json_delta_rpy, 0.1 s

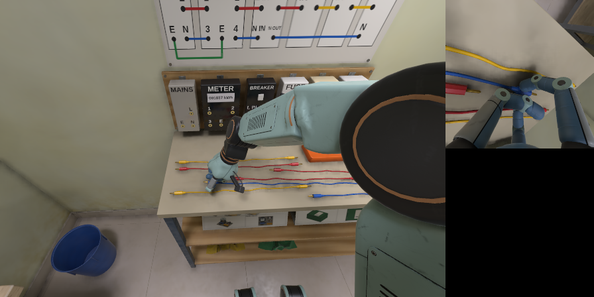R 424 219 1, 2 35 -94, 5 94 35, 18, tips 0 28 102, 11 2 130, -11 2 130. Base. Camera 75 205 535, 70 -4 -72, -6 -100 0

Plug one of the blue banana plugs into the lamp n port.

{"arm": {"position": {"x": 0.1, "y": 1.5, "z": 11.0}, "grip": 0.02}}
